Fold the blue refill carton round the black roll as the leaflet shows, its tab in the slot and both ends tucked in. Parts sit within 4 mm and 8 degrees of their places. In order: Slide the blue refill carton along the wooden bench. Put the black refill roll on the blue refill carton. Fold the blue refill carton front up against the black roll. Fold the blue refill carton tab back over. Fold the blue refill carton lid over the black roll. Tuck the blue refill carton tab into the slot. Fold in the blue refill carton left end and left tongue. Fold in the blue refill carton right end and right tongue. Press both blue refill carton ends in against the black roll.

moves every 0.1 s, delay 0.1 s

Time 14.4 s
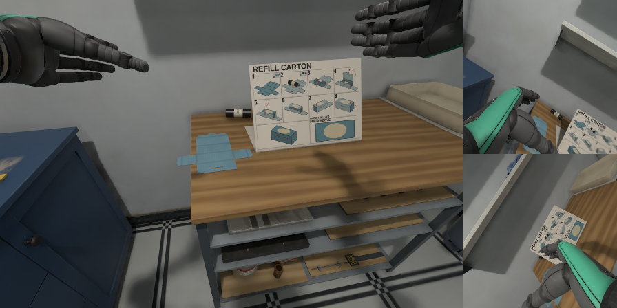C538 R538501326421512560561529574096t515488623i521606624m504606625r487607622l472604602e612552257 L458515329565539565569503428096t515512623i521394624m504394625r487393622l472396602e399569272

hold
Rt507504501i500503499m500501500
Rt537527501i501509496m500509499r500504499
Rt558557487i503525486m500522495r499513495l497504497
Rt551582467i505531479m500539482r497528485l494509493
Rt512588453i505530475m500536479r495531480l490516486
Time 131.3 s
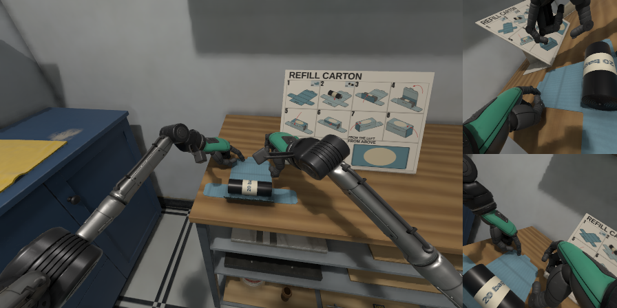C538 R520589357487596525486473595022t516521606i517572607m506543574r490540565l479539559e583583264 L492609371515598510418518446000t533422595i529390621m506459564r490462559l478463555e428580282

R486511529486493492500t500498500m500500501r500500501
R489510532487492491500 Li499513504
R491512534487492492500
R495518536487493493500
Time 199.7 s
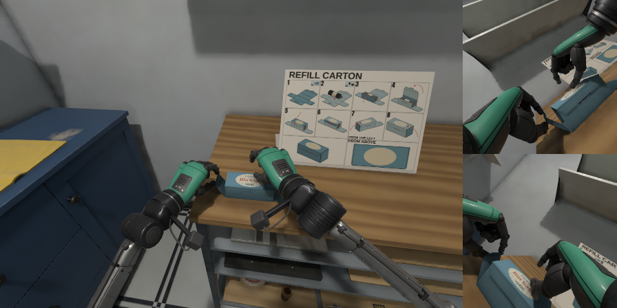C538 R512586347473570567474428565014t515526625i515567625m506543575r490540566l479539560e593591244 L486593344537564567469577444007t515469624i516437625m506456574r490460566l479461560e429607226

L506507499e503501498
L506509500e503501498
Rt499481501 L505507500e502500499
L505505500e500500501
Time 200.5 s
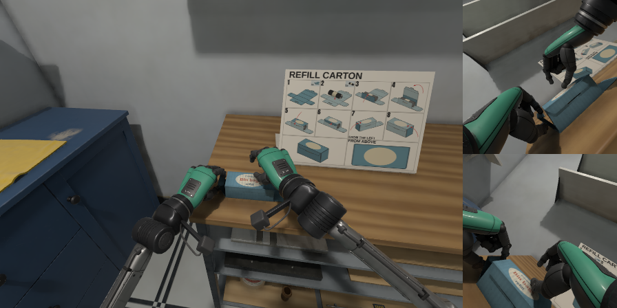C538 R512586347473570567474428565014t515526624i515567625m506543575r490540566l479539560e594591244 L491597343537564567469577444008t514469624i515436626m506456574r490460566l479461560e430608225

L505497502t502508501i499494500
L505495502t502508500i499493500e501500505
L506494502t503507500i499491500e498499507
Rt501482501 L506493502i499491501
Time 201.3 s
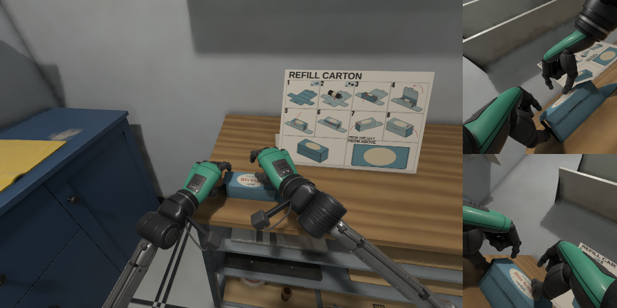C538 R513587347473570567474428565014t513526624i515567625m506543575r490540566l479539560e594591244 L494594344537564567468577444026t513482625i515427626m506456574r490460566l479461560e431608228

Lt505493499
Rt504484502 Lt506492499i500502500
R499507501 L501500501t506491499
R499502503t505484502 L499502501t507491499
R499496505t505485502 L497504502t507490499
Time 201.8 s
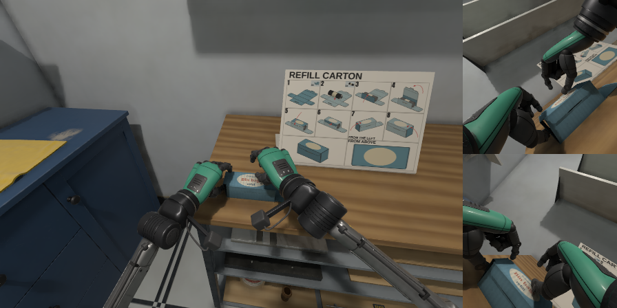C538 R513586347474570566474429565015t513525624i515567625m506543575r490540566l479539560e594591245 L494594344537564567468577444023t513481624i515430626m506456574r490460566l479461560e431608228

R498493505 Lt506490499
R498492504t504491501 Lt505492499
R500493501t503497500 Lt503494499
R500495497t500504500 Lt501497500
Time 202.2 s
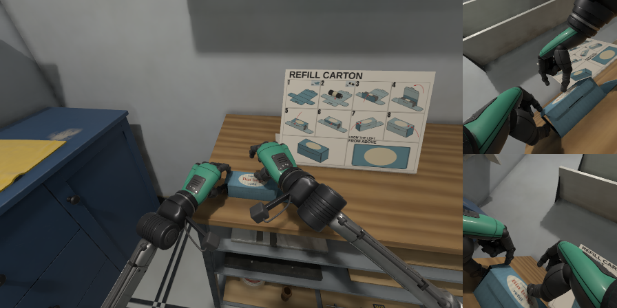C538 R512583348474571566474429565028t518512626i515567625m506543575r490540566l479539560e593590247 L493595344538564567468577444013t519472624i515430626m506456574r490460566l479461560e430608228

R500503485t497511499 Lt499501500
R499511475t497512499 Lt498502501
R499515481 Lt497504501
R499514494t499505499 Lt497504501
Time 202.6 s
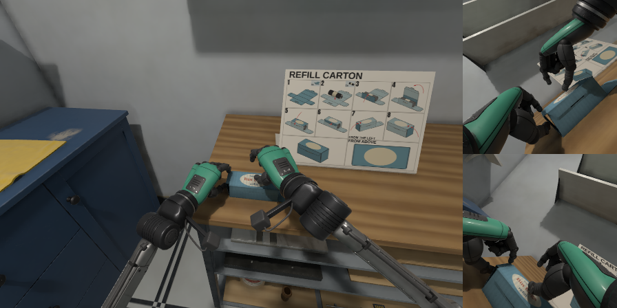C538 R512586341474570566474429565016t516525625i515567625m506543575r490540566l479539560e594592241 L493595344538564567468577444014t518473624i515430626m506456574r490460566l479461560e430608228

R500514502
R500515504
R500512506t499493502 Lt499501500
R501509508t499489503
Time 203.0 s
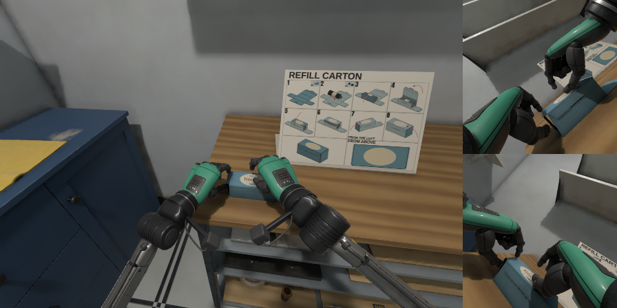C538 R512589342473570566474428565005t516536622i515567625m506543575r490540566l479539560e594593240 L493595344538564567468577444017t516475625i515430626m506456574r490460566l479461560e430608228

Rt499485503 L503500501
Rt498483503 L506498500e503501502
R500508504t498481504 L507497500e501500503
R500507503t498479504 L505498501e500500503
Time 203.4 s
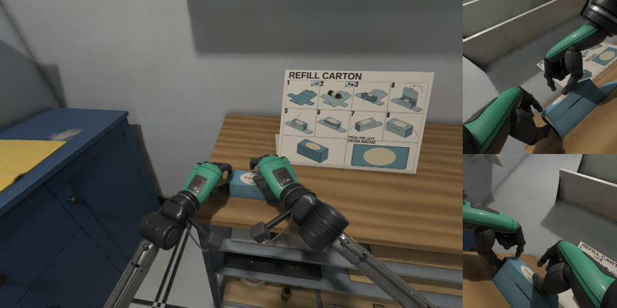C538 R512589343473570566474428565005t516535622i515567625m506543575r490540566l479539560e594593240 L495594344538564567468577444018t513477625i515430626m506456574r490460566l479461560e431608229

R500504501t498478504 Le500500502
R499501499t498476503 Lt503498499
Rt498475503
R500503499t498475503 Lt504497499
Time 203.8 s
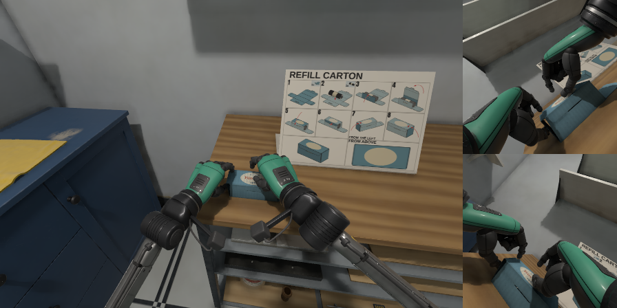C538 R512588342473570566474428565009t515531623i515567625m506543575r490540566l479539560e594593240 L496594343538564567468577444019t513478624i515430626m506456574r490460566l479461560e431608229

Rt499476502
Rt499476502
Lt503496500
Rt500476501 L501499500
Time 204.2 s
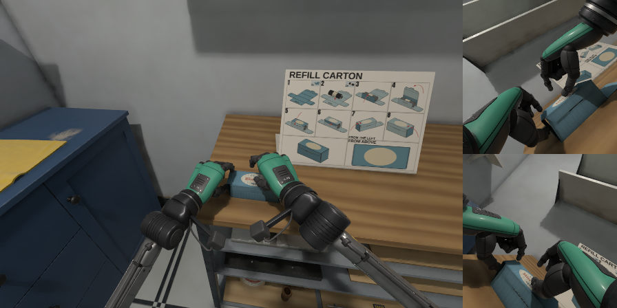C538 R512587342473569567474428565012t514528624i515567625m506543575r490540566l479539560e594593240 L496594343538564567468577444019t515478624i515430626m506456574r490460566l479461560e431608229

R500508500 L502498500
R500509501 L503497501t503495500
Rt500476501 L504497501
L504498500t503493499
Rt501475502
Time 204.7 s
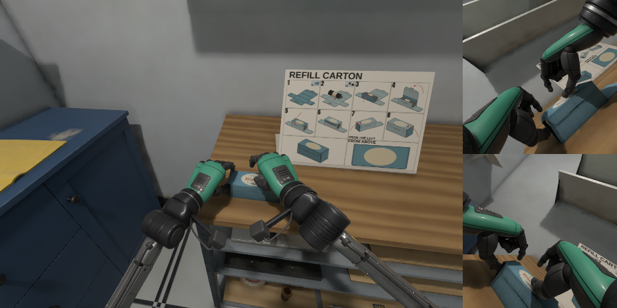C538 R512587342473569567474428564013t514528624i515567625m506543575r490540566l479539560e594593240 L496593344538564567468577444021t514479625i515430626m506456574r490460566l479461560e432608229

Lt504492499
Lt505491499
R500510501t501475501
hold
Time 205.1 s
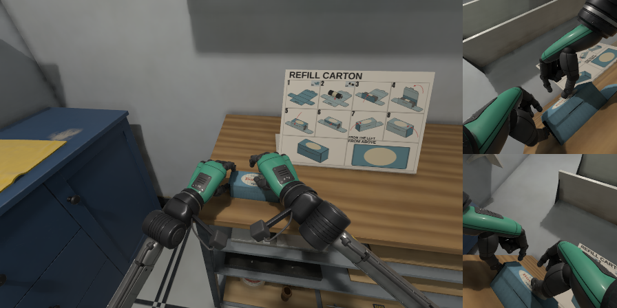C538 R512587342473569567474428564013t514527625i515567625m506543575r490540566l479539560e594593240 L497593344538564567468577444019t514478625i515430626m506456574r490460566l479461560e432608229

Rt502474501 Lt506492499
L502499501t506492498
R500508501 L503499501e500500501
R500507501 L503500501e498499502
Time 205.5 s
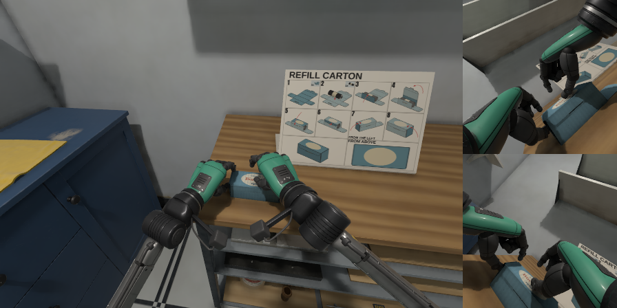C538 R512587342473569567474428564013t514527624i515567625m506543575r490540566l479539560e594593241 L497593344538564567468577444017t515475624i515430626m506456574r490460566l479461560e432608230

Rt502474500 L503501500e496499502
Le497499502
L503500500
Rt503476500 Lt505495500
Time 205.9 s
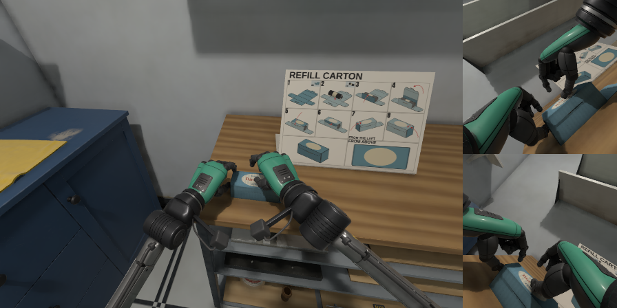C538 R512587342474570567474428564015t514525624i515567625m506543575r490540566l479539560e594593241 L497593343537564567468577444016t515474624i515430626m506456574r490460566l479461560e430608230

Rt503477501 Lt505496500
R499508500t503478501
hold
Rt503479501
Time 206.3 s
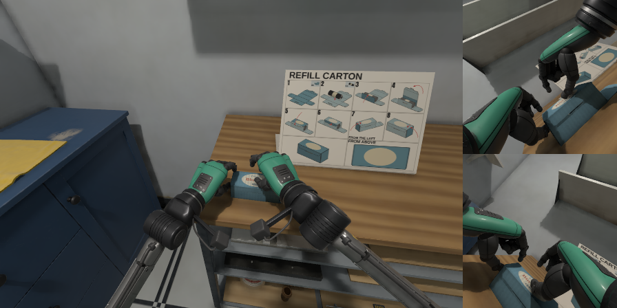C538 R512587342474570567474428564016t514525624i515567625m506543575r490540566l479539560e594593241 L497593343537564567468577444016t515475624i515430626m506456574r490460566l479461560e430608230

Rt504480502 Lt506496500
L501500501
R500505501t504481502 L498500502t506497500
R500502501 L496500503t506497499
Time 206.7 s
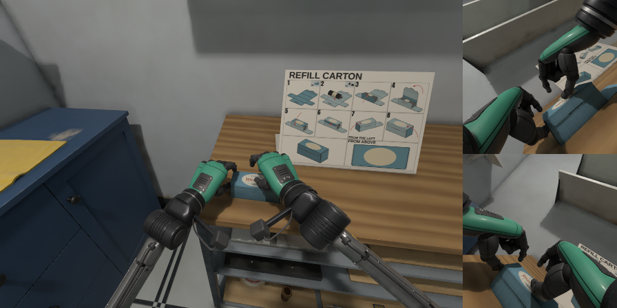C538 R512586342474570567474428565015t514525624i515567625m506543575r490540566l479539560e594593241 L497593344538564567468577444017t515475625i515430626m506456574r490460566l479461560e429607231

R500498502t504482501e503496505 L497500502
R506494502497499500500t503484501 L498497502t502497499
R523489502492497497500t502487500 L498486503t501498500
R538487502488495495500t500493500 L499477504499501500500t498501500
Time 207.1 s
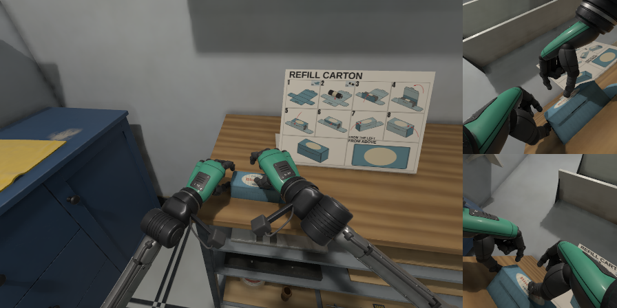C538 R516583343474574562471432568029t519511626i515567625m506543575r490540566l479539560e600586244 L496590344538564567468577444014t520472624i515430626m506456574r490460566l479461560e429607232

R541490500485494494500t498504500 L505478505498504502500t496503501
R538497497485494493500t497514499 L511484505497507503500
R534504495485494492500t497515499 L515491505496509503500t497502500
R531508494485494492500t498503499i500497500m500500499 L519495503496509502500
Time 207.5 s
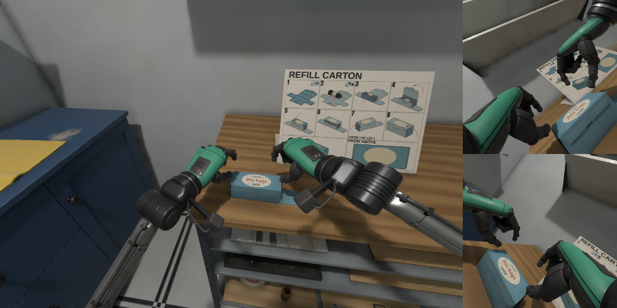C538 R531582342477586546461449576022t516518625i515567625m506543575r490540566l479539560e614568244 L499584346541567562462574444017t516475625i515430626m506456574r490460566l479461560e425604243

R526511495485494492500t499504499i500496500 L524500502497507501500
R521514496485494493500t500507500i500495500 L526504500498505501500
R515518496486494493500t500512500i500495500 L522505499
R511521496488495493500t500504500i500498500 L514504499
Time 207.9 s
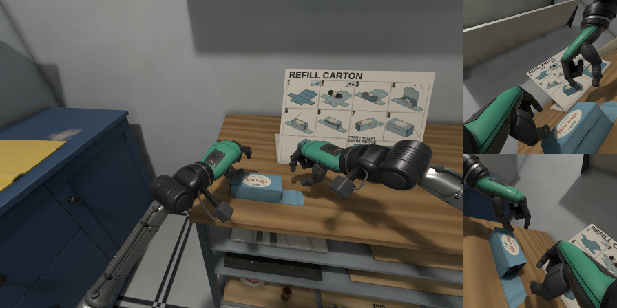C538 R541588339484596525449471581013t515526624i515563625m506543574r490540566l479539560e617561245 L509584347544571555455571445017t515476624i515430626m506456574r490460566l479461560e428603249

R507522496490496493500t501508498i502489497m500500499r500500498l500500498 L507502499
R504519496492497495500t500502500i500498500m500500501r500500499l500500499
R502515497495498496500t500505499i500496499m501500500
R502510499497499497500t499497501i499505502m500500501r500500501
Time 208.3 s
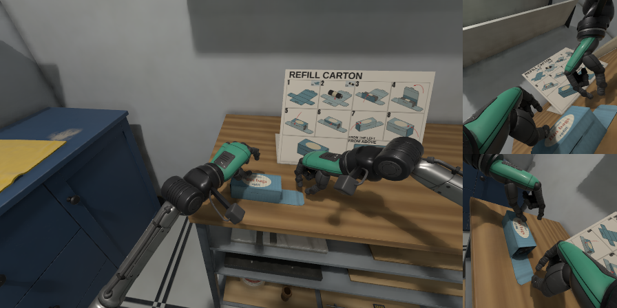C538 R545597337492599511442486581002t515533624i516557624m506543574r490540565l478539559e616561247 L512585346545571555456571445017t515476624i515430626m506456574r490460566l479461560e430604249

R501505499t499500500i500501500
Rt500508498i501492498m500500498r500500499l501500499
Rt500502500i500501500m500501500r500500501l501500501
R500500500t501505499i501496499m500500499r500500499l501500500
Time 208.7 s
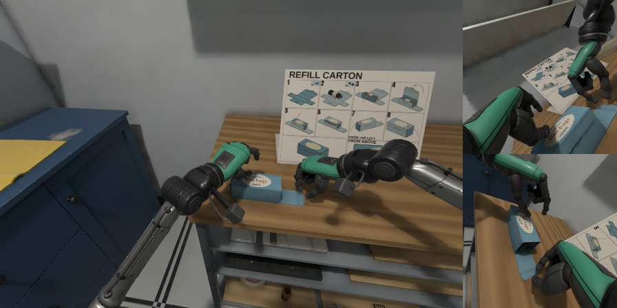C538 R545599336494599509442489580000t515537623i517554624m506544573r490540565l479539559e615562248 L512585346545571555456571445017t515476624i515430626m506456574r490460566l479461560e430604249

R499500500502500502500t500492501i499510501m500500501r500500501l500500501
R498498499507500505500t500488501i499514501
R497496498512500509500t500485501i499516501
R494494498515500511500 L500500499
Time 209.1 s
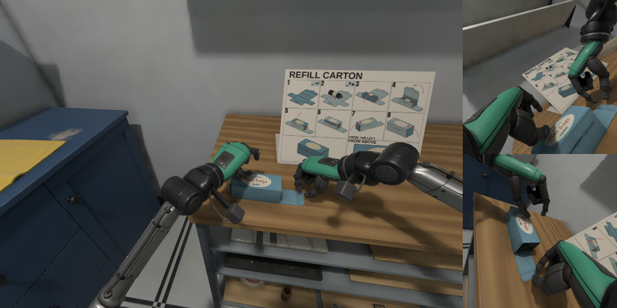C538 R544598336489598516442481579011t515529624i516565625m506544574r490540566l479539560e617562243 L512585346545571555456571445017t515476624i515430626m506456574r490460566l479461560e430604249

R492494500516499511500i499504500
R490496501516499511500
R490497502515500511500
R489497503515500511500
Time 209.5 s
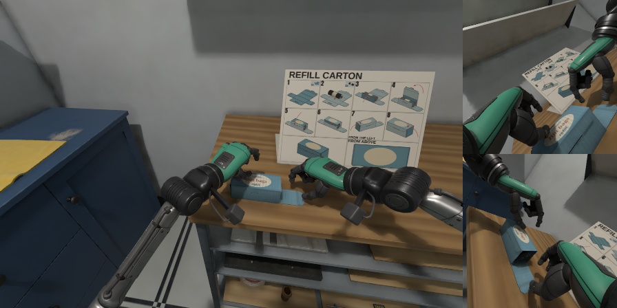C538 R540596338473589537447454572021t515521624i515572625m506544574r490540566l479539560e619564236 L512585346545571555456571445017t515476624i515430626m506456574r490460566l479461560e430604249

R487496504516499511500
R484498506515498511500
R483498508514498511500
R485499509512498509500
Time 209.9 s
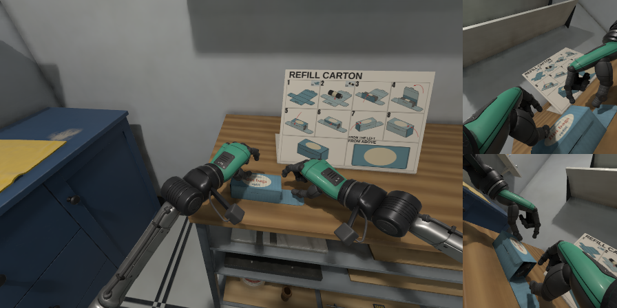C538 R533594341457571556457429556021t515521624i515572625m506544574r490540566l479539560e615573234 L512585346545571555456571445017t515476624i515430626m506456574r490460566l479461560e430604249

R489500506508498506500
R494499503
hold
hold
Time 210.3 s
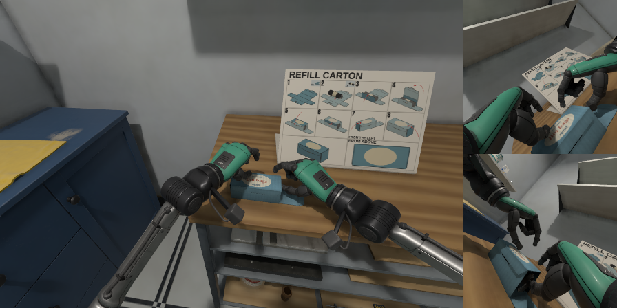C538 R529593343452564560460423551021t515521624i515572625m506544574r490540566l479539560e613575235 L512585346545571555456571445017t515476624i515430626m506456574r490460566l479461560e430604249

R498500500
R496499501
R496499501
R497499500
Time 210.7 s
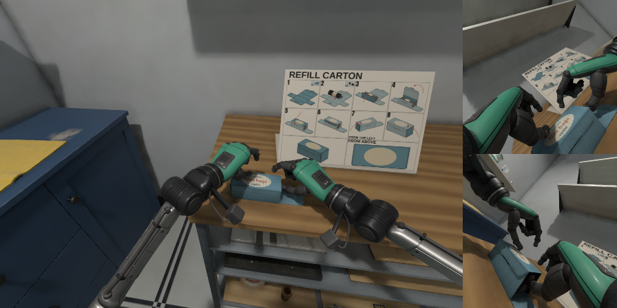C538 R528593343452564560460424551021t515521624i515572625m506544574r490540566l479539560e612577236 L512585346545571555456571445017t515476624i515430626m506456574r490460566l479461560e430604249

R498500500t500501500
hold
hold
hold
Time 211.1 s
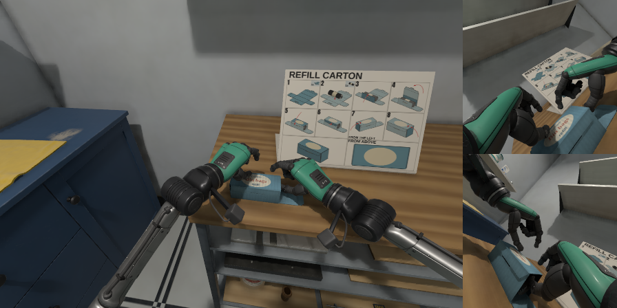C538 R528593343452564560460424551021t515521624i515572625m506544574r490540566l479539560e612577236 L512585346545571555456571445017t515476624i515430626m506456574r490460566l479461560e430604249

R499500499
R499500498
R499499497
hold
R499500498
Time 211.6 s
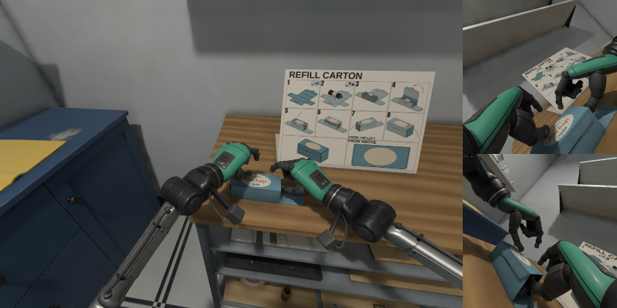C538 R528593342452565560460424551021t515521624i515572625m506544574r490540566l479539560e612578235 L512585346545571555456571445017t515476624i515430626m506456574r490460566l479461560e430604249

R499500498
hold
hold
hold
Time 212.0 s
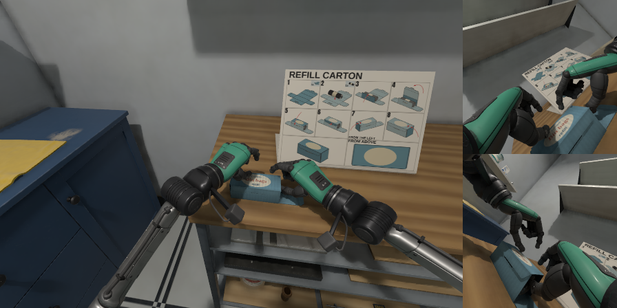C538 R527593342452565560460424551021t515521624i515572625m506544574r490540566l479539560e611578235 L512585346545571555456571445017t515476624i515430626m506456574r490460566l479461560e430604249

hold
R503500499
R507500498t500503500i500497500
R514500496495502496500t500508500i500492500
R519501494488503491500t500512500i501488500
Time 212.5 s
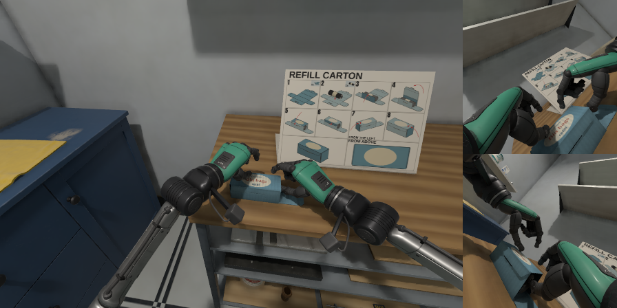C538 R529593341453565559460424551019t515523624i515571625m506544574r490540566l479539560e613576233 L512585346545571555456571445017t515476624i515430626m506456574r490460566l479461560e430604249

R519502493485503489500t501508498i501493498m500500499r500500499l500500499
R516503495485502489500t501500500i500499500m499500500l501500500
R514504496485501489500t500502500
R513503497484501489500t500507498i501492498m500500499l500500499
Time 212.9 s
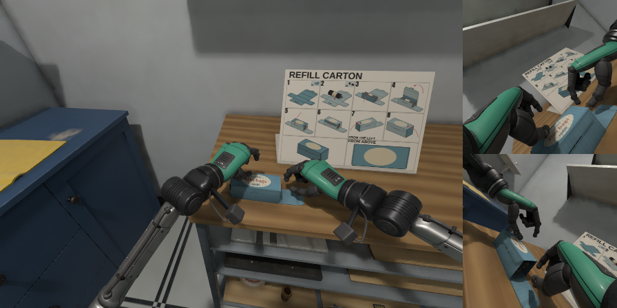C538 R538595338468585543450447568008t516530624i515564625m506544574r490540566l479539559e619566235 L512585346545571555456571445017t515476624i515430626m506456574r490460566l479461560e430604249

R511503497484501489500t499500500i500499500m500500501l500501500
R510504497484501489500t500499500i500499500
R508504498485500489500t501509498i501492498m500500499r500500499l500500499
R506504499485500489500t500499501i500500501m501500500r500500501l500500501
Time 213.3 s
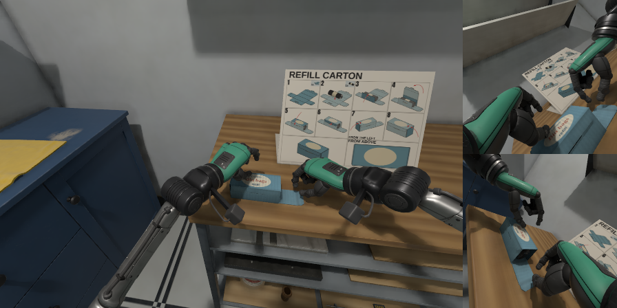C538 R543598336482595525445469578004t515533624i516561625m506544575r490540565l479540559e618562241 L512585346545571555456571445017t515476624i515430626m506456574r490460566l479461560e430604249

R503503500487500491500t500502500i500498500m500500499l500499500
R502503500491500494500t501509497i502490497m500500498r500501498l501500499
R501501500496500497500t500498501i500502501m500500501r500501500l501500500
R500500500i499504501m500500501
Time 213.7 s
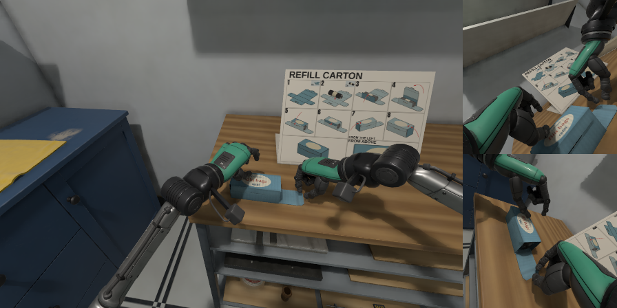C538 R545599336493599509442488581000t516540622i517552623m506544573r490540565l479539559e616562247 L512585346545571555456571445017t515476624i515430626m506456574r490460566l479461560e430604248

Rr500500502l500500501
hold
R500500500
R499504500 L499503499
